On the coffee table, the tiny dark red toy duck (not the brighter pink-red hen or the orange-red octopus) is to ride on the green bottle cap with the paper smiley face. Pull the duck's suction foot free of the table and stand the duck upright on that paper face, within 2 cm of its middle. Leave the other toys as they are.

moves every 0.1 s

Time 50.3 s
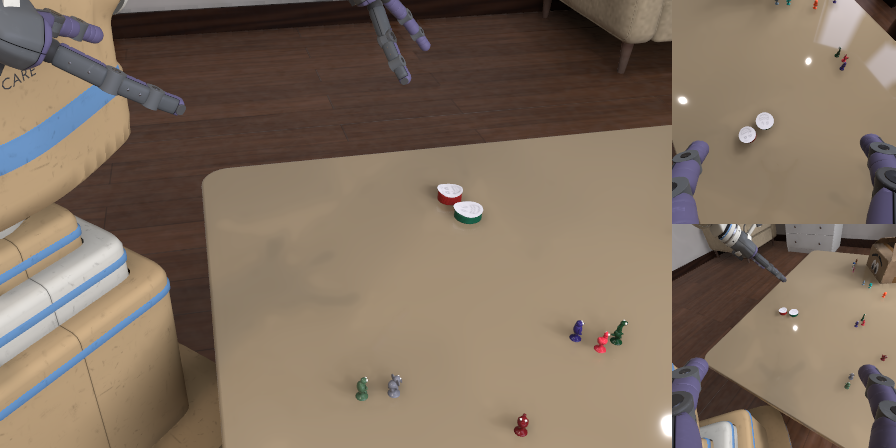C535 R453558392559554560564514425126t500426646i500574647e400529298 L526589477554581479472494404126t500575646i500426647e455511530

R499499500 L499498500
Le505508504
Le509521511
Le512531515
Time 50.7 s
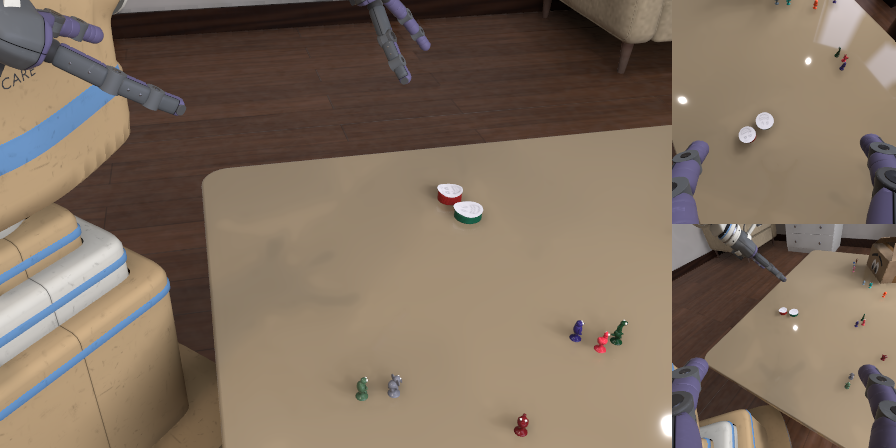C535 R453558392559554560564514425126t500426646i500574647e400528298 L526589477554581479472494404126t500575646i500426647e456515533

Le515534513
Le517534510
Le517532507
L500500499t500495500i500506500e518528504
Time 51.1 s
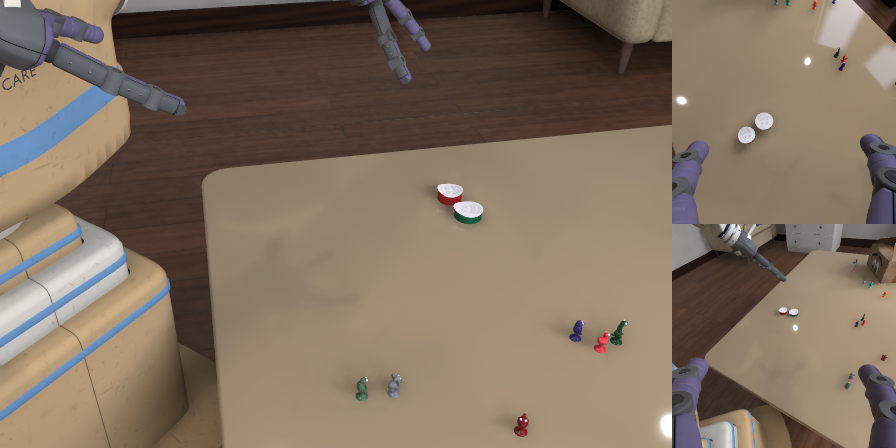C535 R453558392559554560564514425126t500426646i500574647e400529298 L526589476554581479472493404126t500574646i500426647e461529537

L504508493t500488500i500512500e522517497
L510517486t500488500i500512500e530512491
L516528476t500490500i500511500e546527484
L519533472t500493500i500511500e554550479
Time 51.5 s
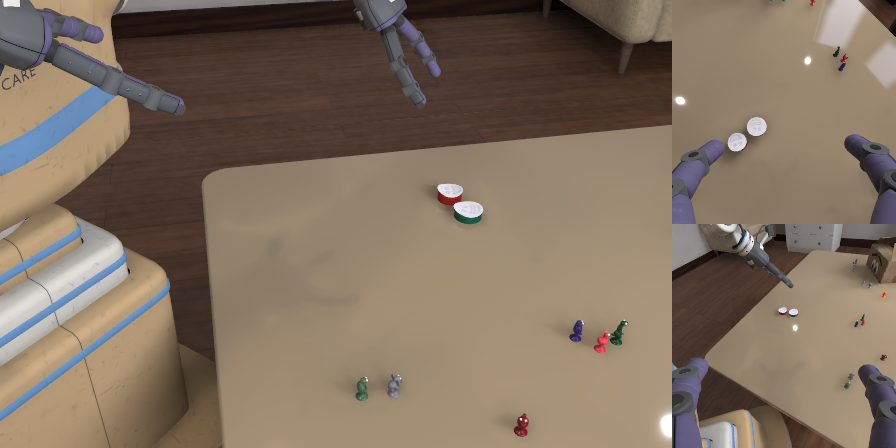C535 R453558392559554560564514425126t500426646i500574647e400529298 L532598469554582479472494404102t500560646i500441647e473537534

L516530474499499500500t500495500i500511500
Re499501500 L510519480t500495500i500511500e529536481
Re499501499 L507513483t500494500i500511500e521520483
L508510484500499499500t500493500i500511500e519512483
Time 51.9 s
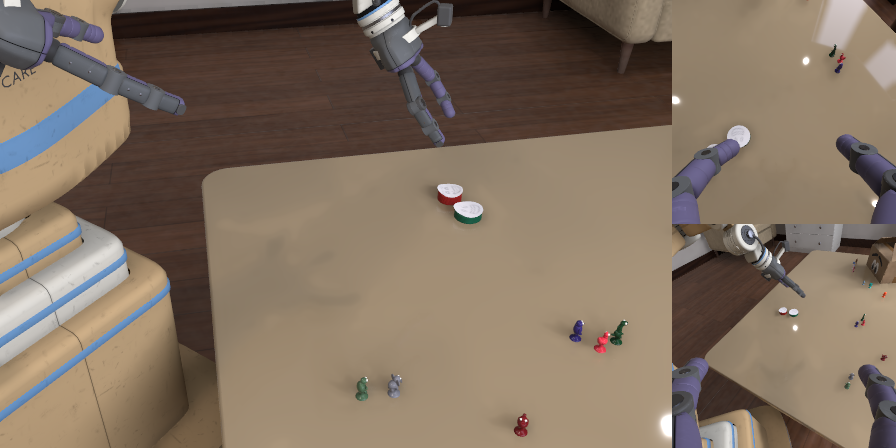C535 R453558392559554560564514425126t500426646i500574647e400528298 L537607461554581479473493404081t500552646i500455647e487552526

L508513484498496501500t500492500i500511500
L510516479491488505500t500492500i500512500
L512518473484480510500t500492500i500510500
L512519469481476512500t500492500i500505500
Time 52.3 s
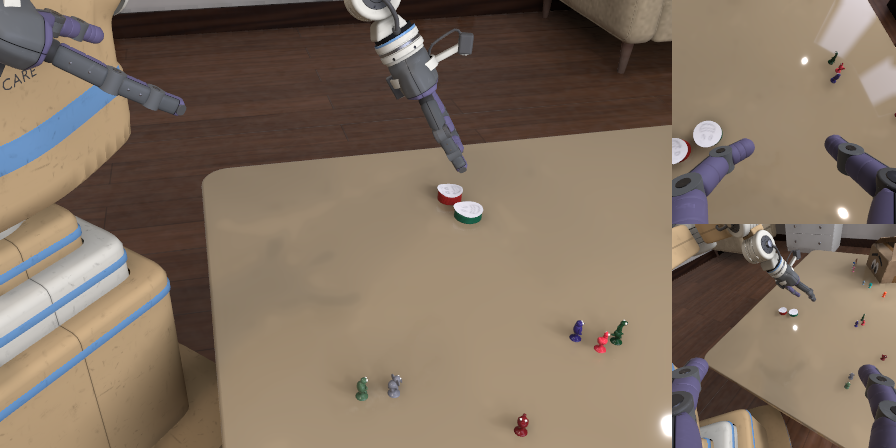C535 R453558392559554560564514425126t500426646i500574647e400528298 L541614451550584477494477403058t500542646i500467647e494558519

L512518467481474512500t500492500i500504500
L510515465482474512500t500493500i500501500
L509513464482475513500t500493499i500513497
L508510464483475513500t500495500i500501500
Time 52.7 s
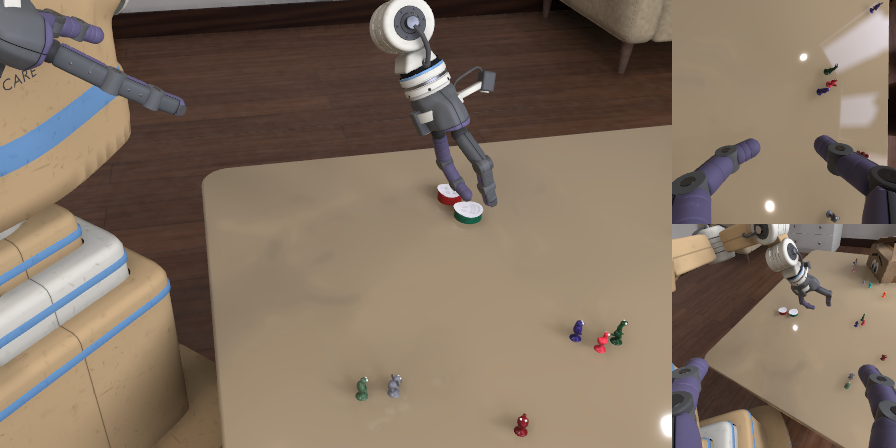C535 R453558392559554560564514425126t500426646i500574647e400528298 L546621436543586472534456417042t500533646i500474646e501565507

L507508463484474514500t500492499i500509498
L505508461485472514500t500498500i500495501
L504509461485471514500
L502511461486470514500
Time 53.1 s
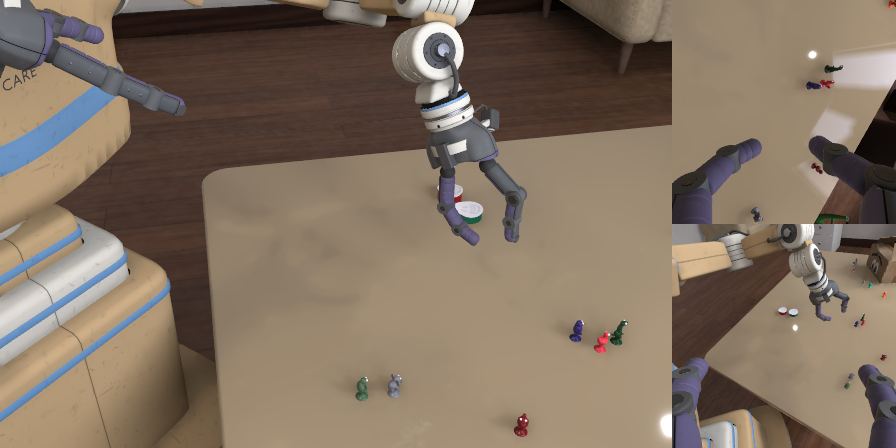C535 R453558392559554560564514425126t500426646i500574647e400528298 L548626420536588469572453450042t500530646i500472646e506570492

L501511460486468514500
L499510460487468514500
L499510459487468515500
L499510458487467515500
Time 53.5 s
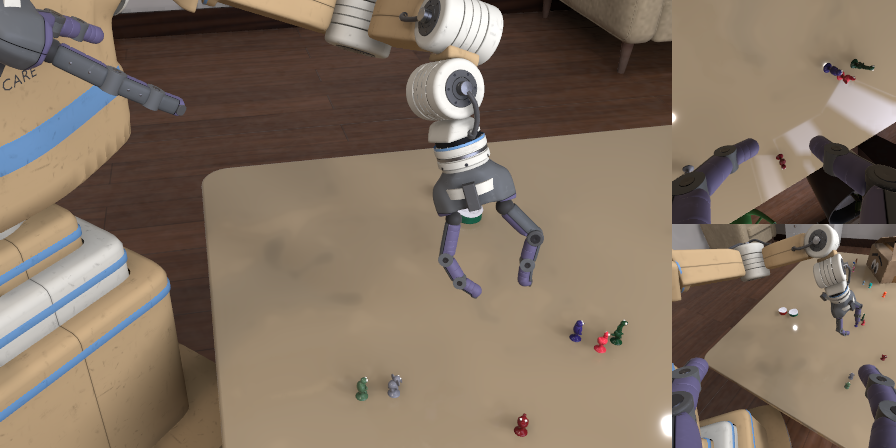C535 R453558392559554560564514425126t500426646i500574647e400528298 L548631403531590469594467497043t500530646i500470647e508575476

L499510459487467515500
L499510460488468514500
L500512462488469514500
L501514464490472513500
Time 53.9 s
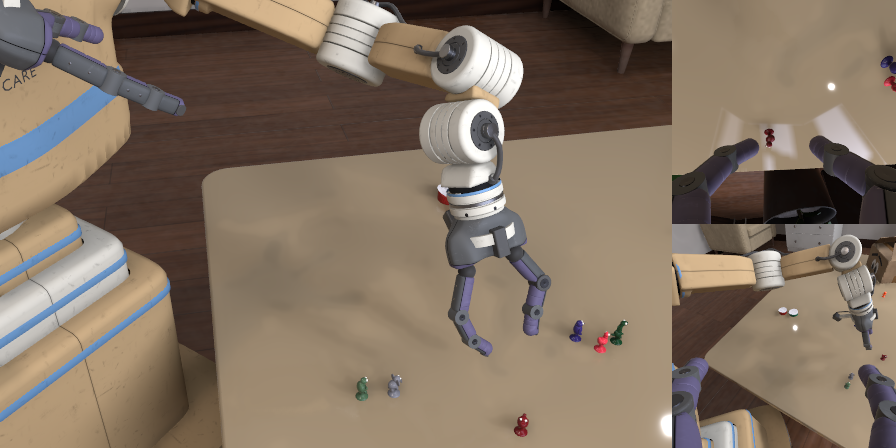C535 R453558392559554560564514425126t500426646i500574647e400528298 L548637386526591467589491544043t500530646i500470647e506577459

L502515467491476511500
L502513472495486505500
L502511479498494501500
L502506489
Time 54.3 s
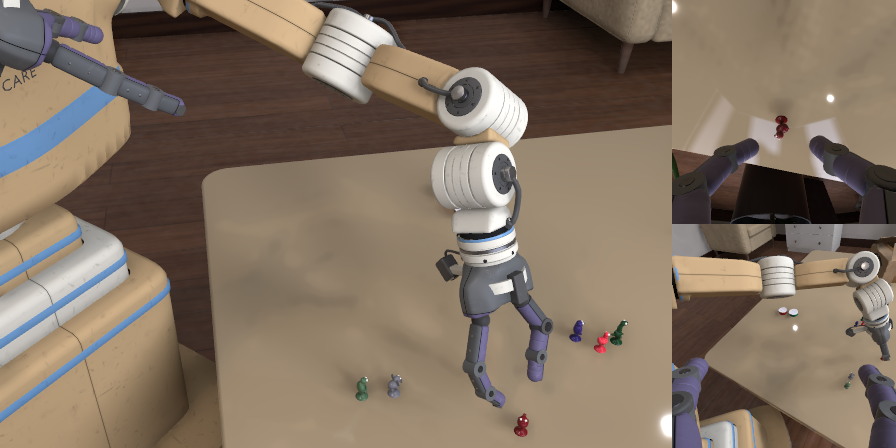C535 R453558392559554560564514425126t500426646i500574647e400528298 L549643376525591466580500559043t500530646i500470647e503576446

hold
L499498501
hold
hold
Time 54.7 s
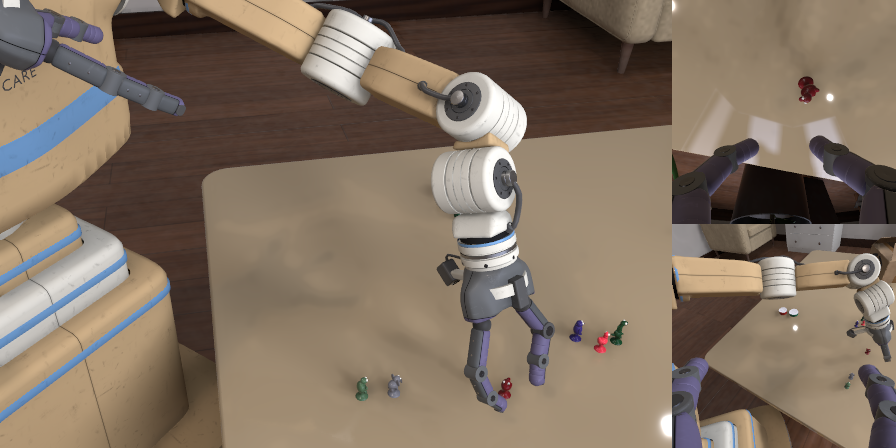C535 R453558392559554560564514425126t500426646i500574647e400528298 L549643375525591466581500559043t500530646i500470647e502576445

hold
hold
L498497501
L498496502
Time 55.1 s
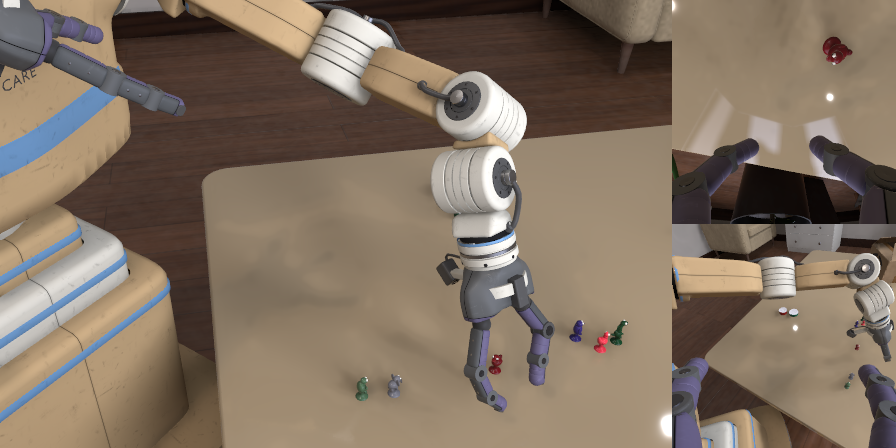C535 R453558392559554560564514425126t500426646i500574647e400528298 L549643375525591466581500559043t500530646i500470647e502576446

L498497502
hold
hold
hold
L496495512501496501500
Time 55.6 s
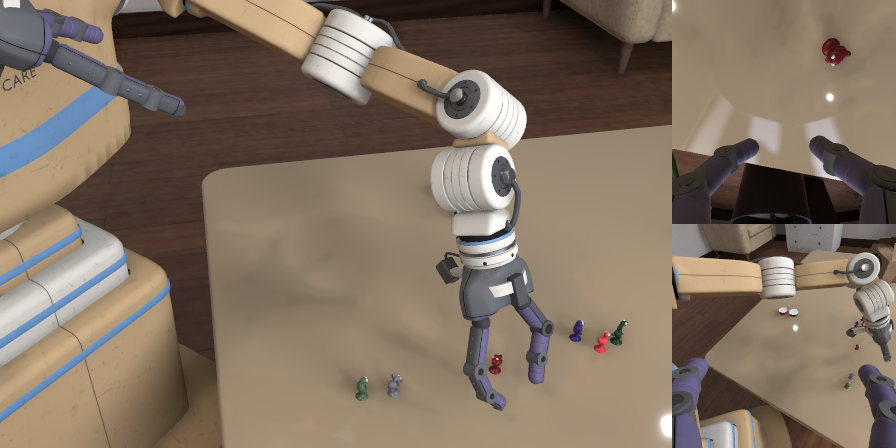C535 R453558392559554560564514425126t500426646i500574647e400528298 L549643376525591466581500559043t500530646i500470647e502577446

L494492524501493501500
L493494537502490502500
L492497544502488502500
L492502541502488502500
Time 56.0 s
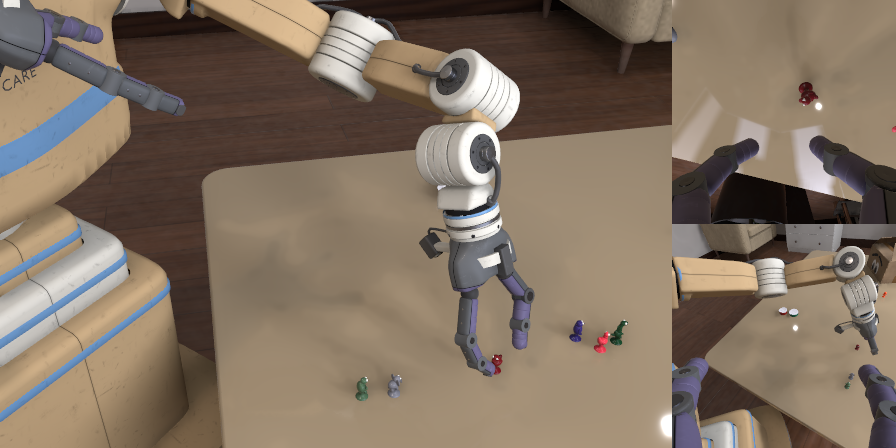C535 R453558392559554560564514425126t500426646i500574647e400528298 L547641389528592471572500569043t500530646i500470647e504581457

L493505532502490502500e502503521
L496503517
L498500507
hold
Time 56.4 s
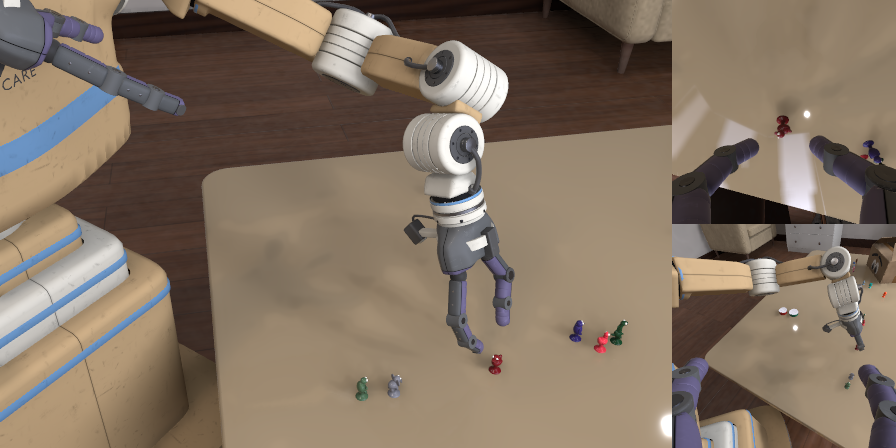C535 R453558392559554560564514425126t500426646i500574647e400528298 L545643398528593475566500575043t500530646i500470647e505582464

hold
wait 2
L499498499
hold
hold
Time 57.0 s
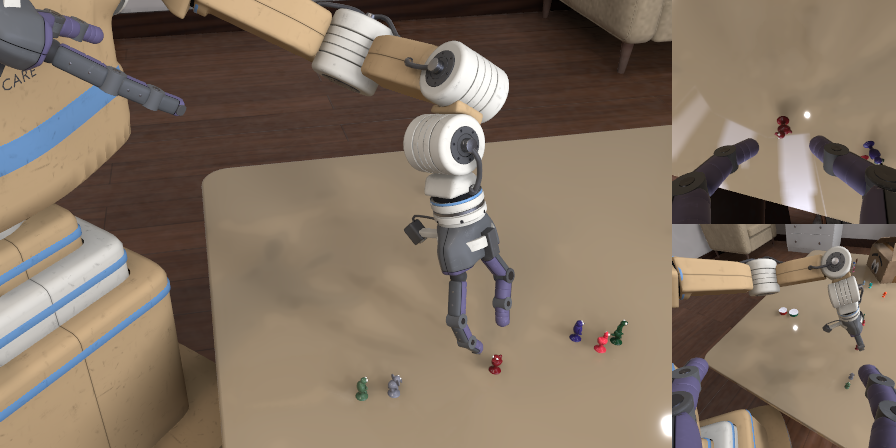C535 R453558392559554560564514425126t500426646i500574647e400528298 L545643398528593475566500575043t500530646i500470647e505582463

hold
L501505498500492500500t500495500i500505500
L502511495500485500500
L502515494500481500500t500495500i500505500
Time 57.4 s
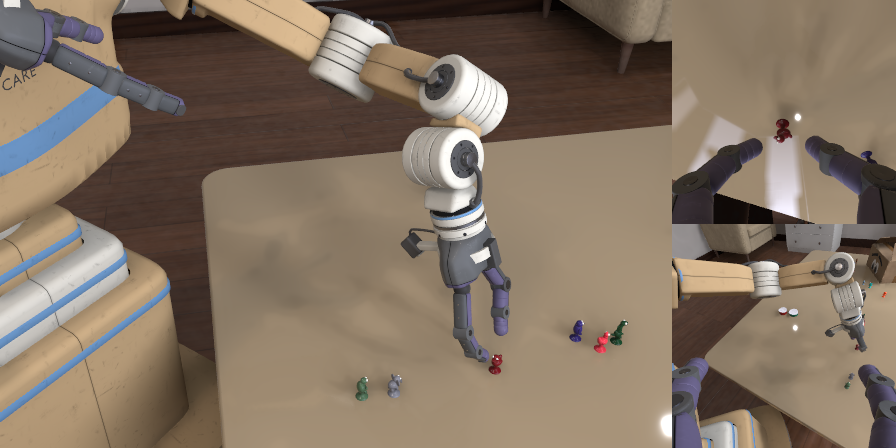C535 R453558392559554560564514425126t500426646i500574647e400528298 L546646396531593479555500584035t500526646i500474647e504583461

L503513495500481499500t500495500i500505500
L503513496500484499500t500495500i500505500
L503510497500488500500t500495500i500505500
L501506499t500495500i500505500
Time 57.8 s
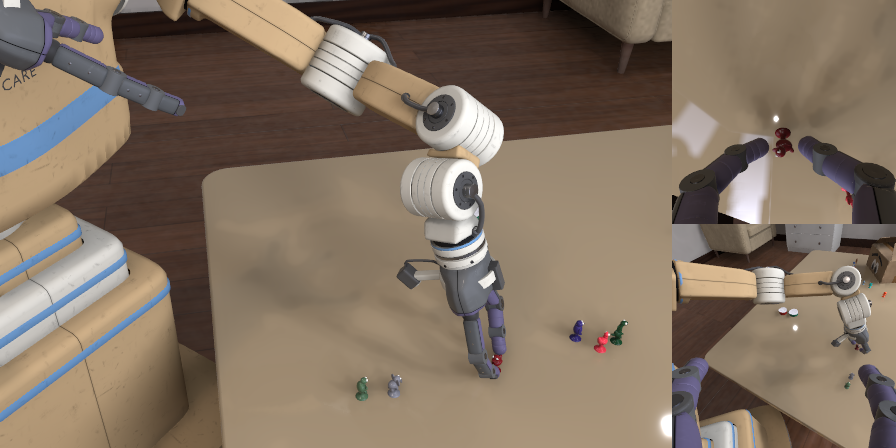C535 R453558392559554560564514425126t500426646i500574647e400528298 L548652395534593487536500593024t500520646i500480647e502584455

Lt500495500i500505500
L499498501500500499500t500495500i500505500
Lt500495500i500505500
L499498500t500495500i500505500
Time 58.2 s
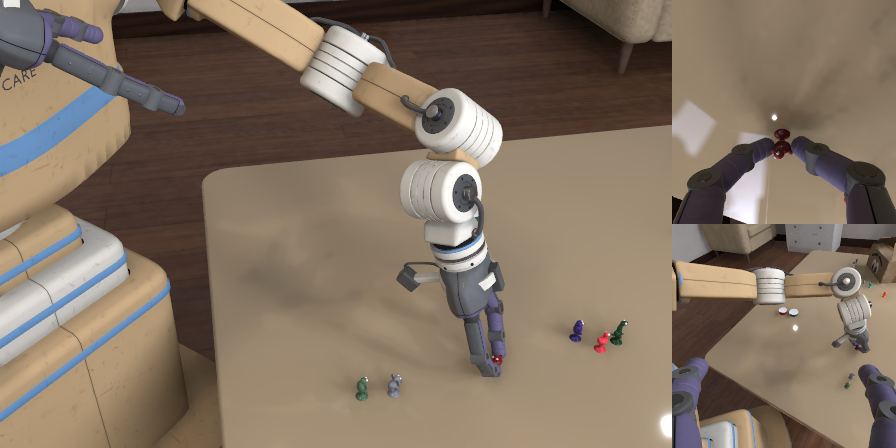C535 R453558392559554560564514425126t500426646i500574647e400528298 L548652395535593487536500593013t500514646i500485647e502585454

Lt500495500i500502500
Lt500498499i500505498
Lt500497498i500506497
hold
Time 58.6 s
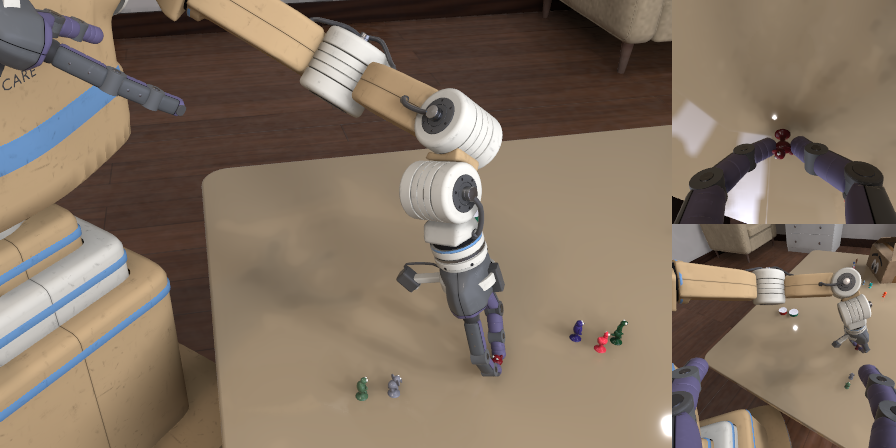C535 R453558392559554560564514425126t500426646i500574647e400528298 L548652395535593487536500593011t500514646i500486646e501585454

Lt500494498i500507498
hold
L499497501
L499496501i500508497
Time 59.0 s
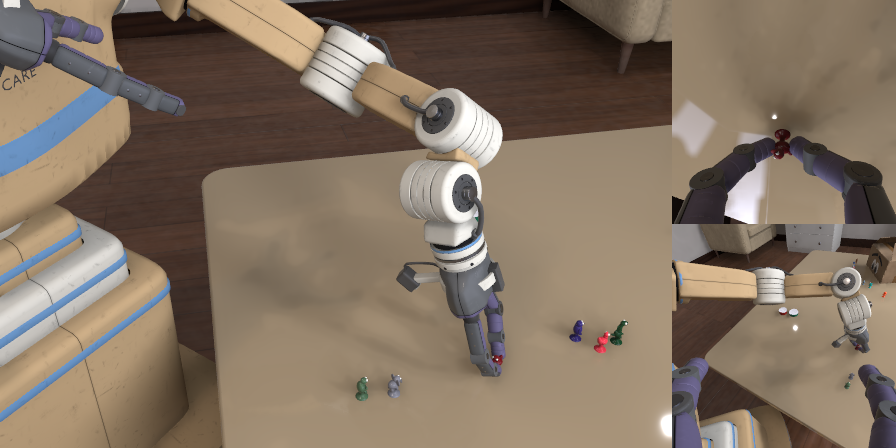C535 R453558392559554560564514425126t500426646i500574647e400528298 L548652395535593487536500593010t500513646i500486647e502585454

L499494500
L499491500
L499485500
L499481501
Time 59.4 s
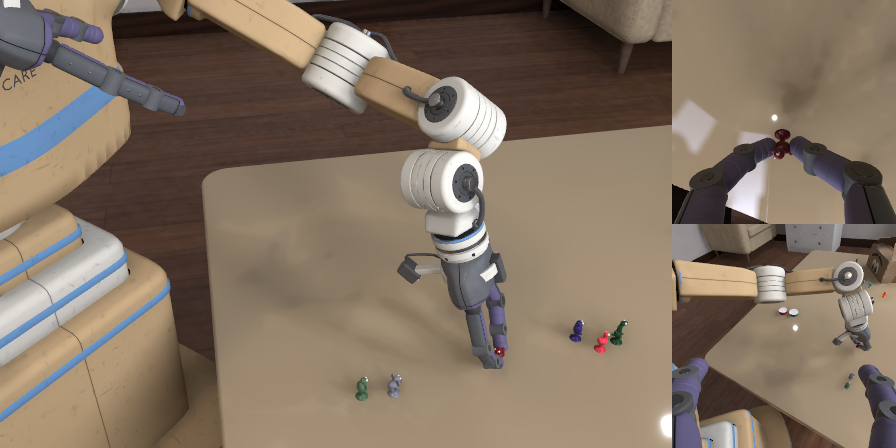C535 R453558392559554560564514425126t500426646i500574647e400528298 L548648395535593487536500593010t500513646i500486647e502583454

L499480501
L499480501
L499487500
L499494500
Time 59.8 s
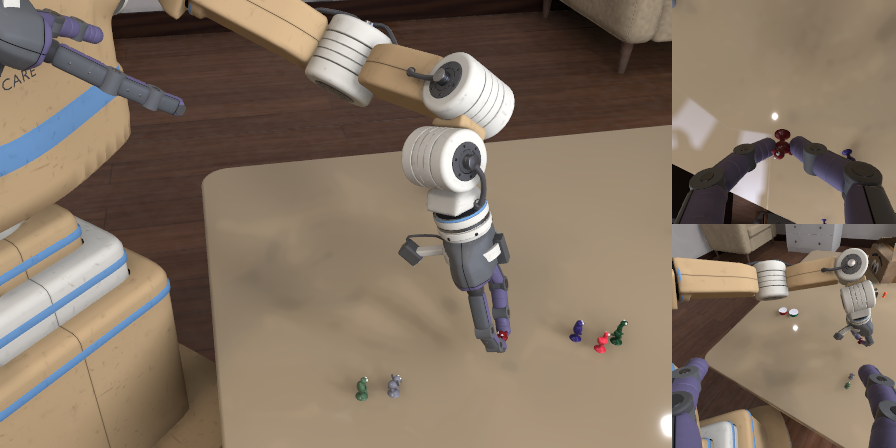C535 R453558392559554560564514425126t500426646i500574647e400528298 L548642395535593487536500593010t500513646i500486647e503581453

hold
hold
L500496512500499500500
L502492525500498500500e506496520
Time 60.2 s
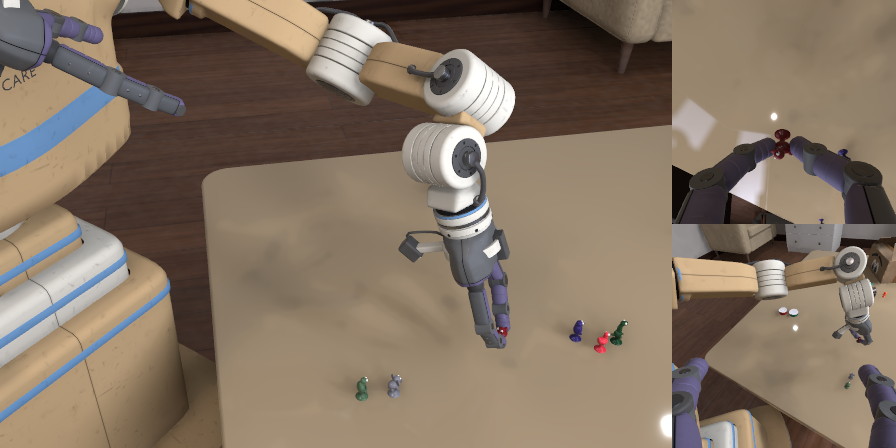C535 R453558391559554560564514425126t500426646i500574647e400528298 L548642398535593487535500594010t500513646i500486647e503581454

L504491540500498500500e512486537
L504492550500497500500e513481547
L503494555500497501500e509483550
L503495557500497501500e505481551
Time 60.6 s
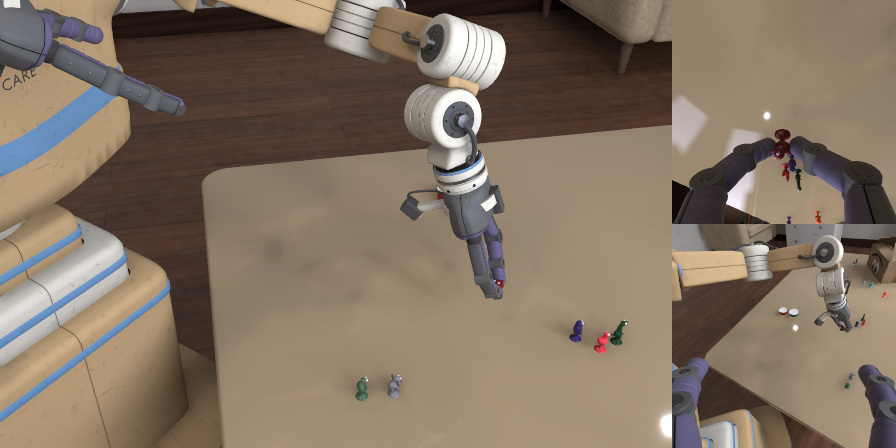C535 R453558392559554560564514425126t500426646i500574647e400528298 L551639418536592488531500595010t500513646i500486647e508575472

L503495556500497501500e500481551
L502496555500497501500e496480549
L501497554500497500500e493478545
L501498555500497500500e489480544
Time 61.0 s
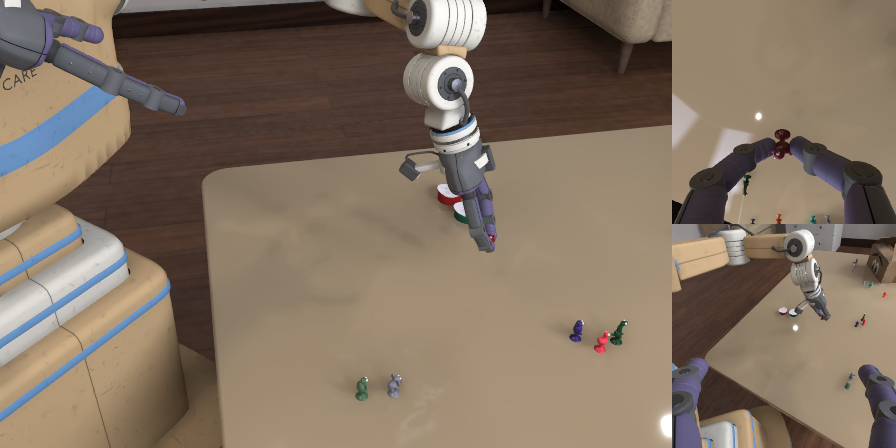C535 R453558392559554560564514425126t500426646i500574647e400528298 L552638441537592490527500596010t500513646i500486647e507566494

L500498554500497501500
L499499555500497501500
L499501555500497500500
L499503554501497500500
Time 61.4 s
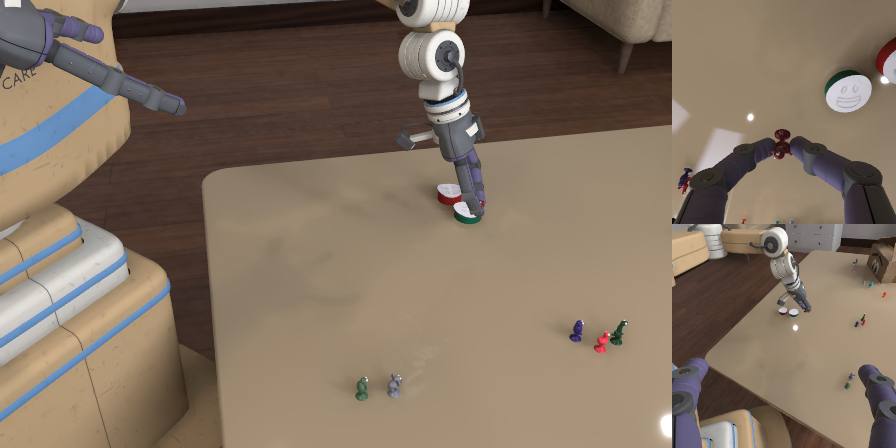C535 R453558392559554560564514425126t500426646i500574647e400528298 L552639464536593491523500597010t500513646i500486647e499561511

L498505548501497500500
L498507539
L499509526
L499511516
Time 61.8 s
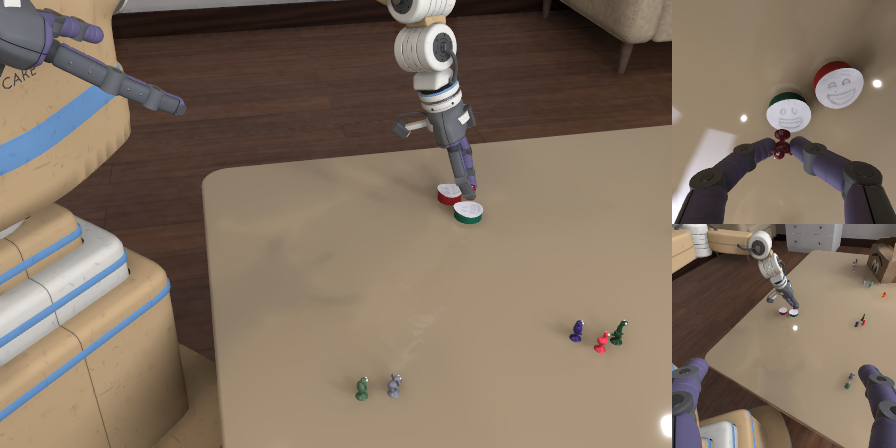C535 R453558392559554560564514425126t500426646i500574647e400528298 L552643478536593493521500598010t500513646i500486647e492559521

L498507507
hold
L499498500
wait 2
L500500500
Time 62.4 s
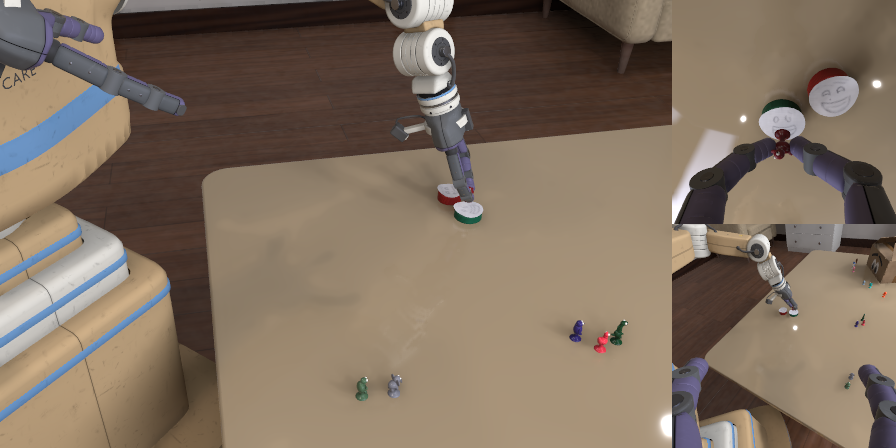C535 R453558392559554560564514425126t500426646i500574647e400528298 L552645479536593493521500598010t500513646i500486647e492559521

L500503500
L500504500
L500504499
L500503499
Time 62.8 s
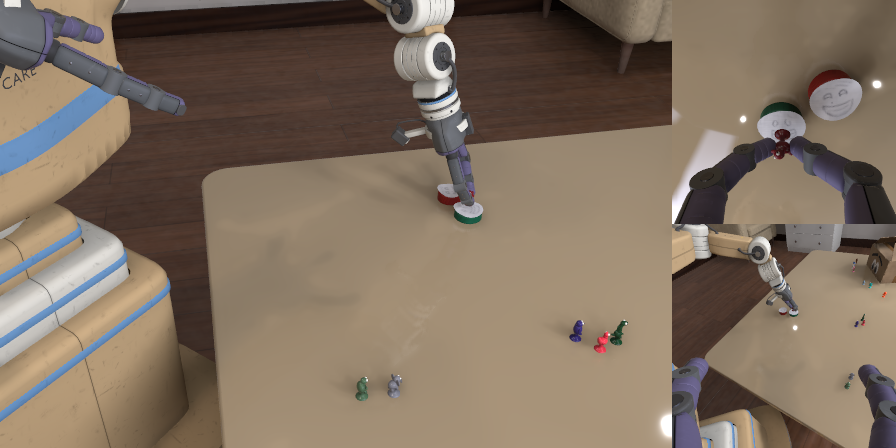C535 R453558392559554560564514425126t500426646i500574647e400528298 L552647479536593493521500598010t500513646i500486647e492560521

L499503500
L499502500
L499502500
L499501500
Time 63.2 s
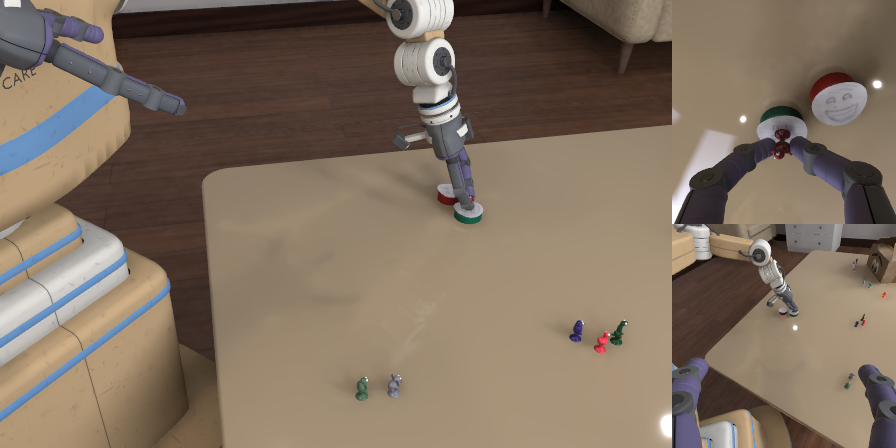C535 R453558392559554560564514425126t500426646i500574647e400528298 L553649479536593493521500598010t500513646i500486647e492561520

L499501500
L499501499
L499501499
L499498500
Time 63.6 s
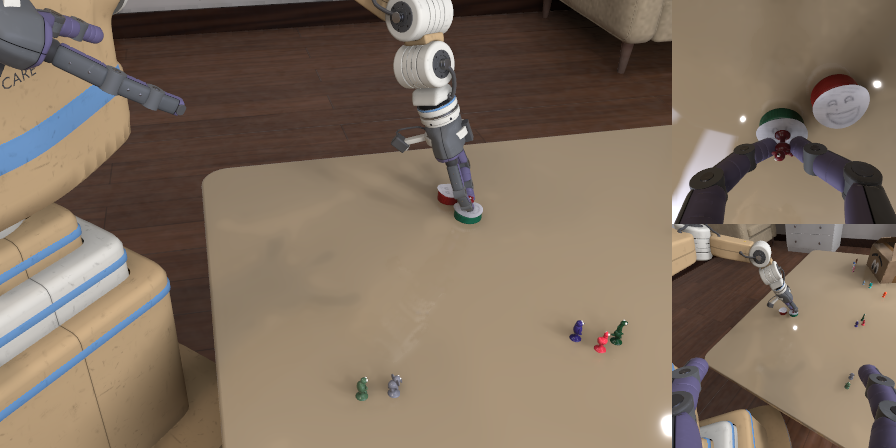C535 R453558392559554560564514425126t500426646i500574647e400528298 L553649479537593493520500598009t500513646i500487646e492561520

Li500506498
hold
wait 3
Lt500496499i500504499
L499497500t500499500i500501500
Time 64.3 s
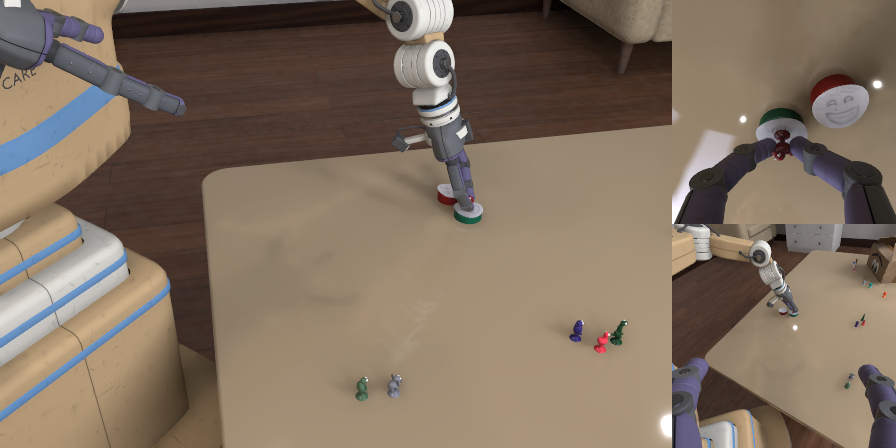C535 R453558392559554560564514425126t500426646i500574647e400528298 L553649479536593493521500598010t500513646i500486646e492561520

Lt500502500i500499500
L498496500t500504500i500497500
L498494500t500508500i500494500
L497491500t500519500i500482500
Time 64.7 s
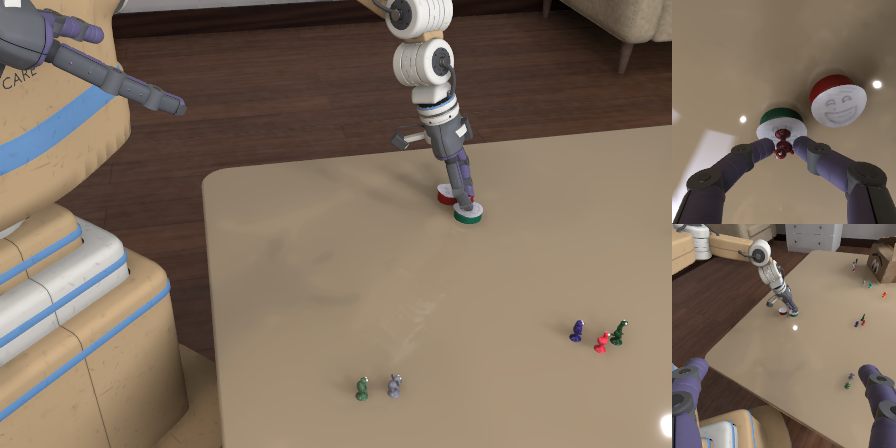C535 R453558392559554560564514425126t500426646i500574647e400528298 L552648479536593493521500598018t500517647i500483647e492561521

L494485501t500519500i500481500
L490477502
L487468502
L485463502500499500500
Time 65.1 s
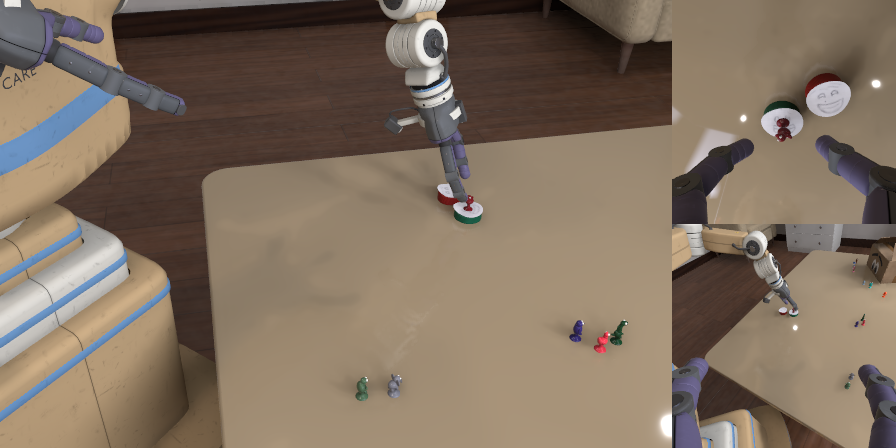C535 R453558392559554560564514425126t500426646i500574647e400528298 L549640480537593493521500598054t500536647i500465647e489557524

L485462502
L486465502
L489471502
L492479502
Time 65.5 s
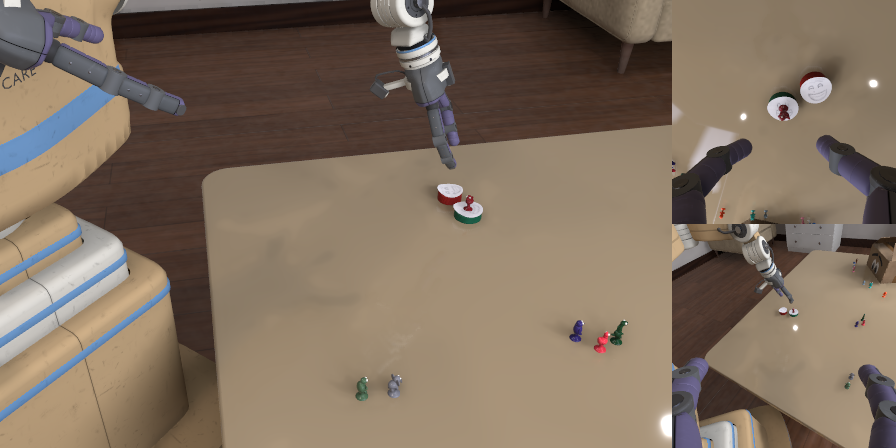C535 R453558392559554560564514425126t500426646i500574647e400528298 L543626481537593493520500598056t500536647i500464647e486553527

L495489501
L498495500
hold
hold
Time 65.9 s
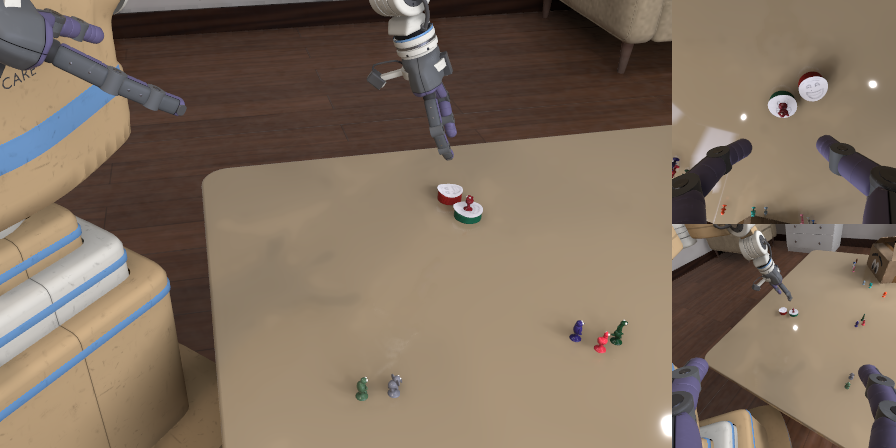C535 R453558392559554560564514425126t500426646i500574647e400528298 L543624481537593493520500598056t500536647i500464647e485552528

hold
hold
hold
hold
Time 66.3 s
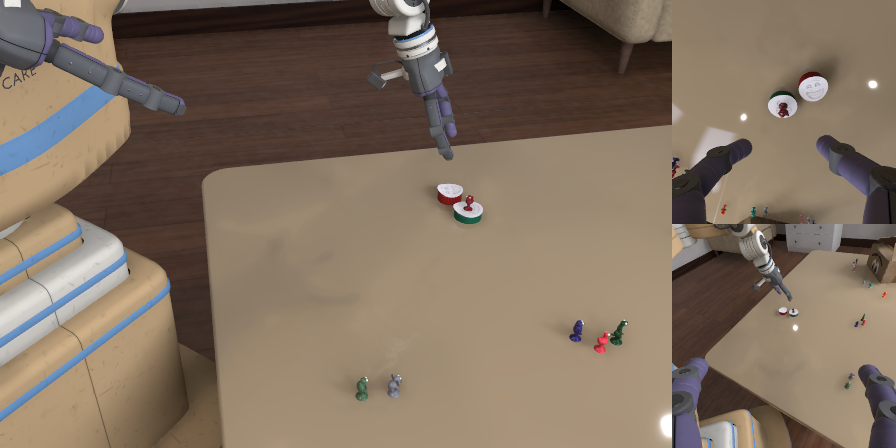C535 R453558392559554560564514425126t500426646i500574647e400528298 L543624481537593493520500598056t500536647i500464647e485552528

hold
hold
hold
hold
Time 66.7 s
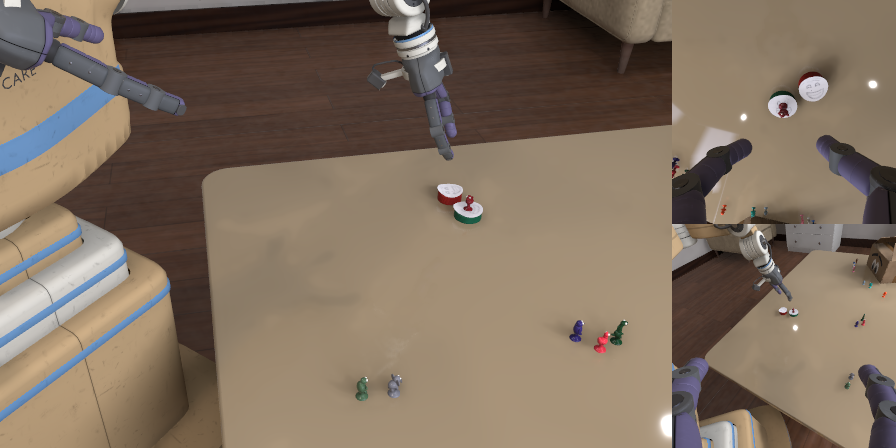C535 R453558392559554560564514425126t500426646i500574647e400528298 L543624481537593493520500598056t500536647i500464647e485552528

done
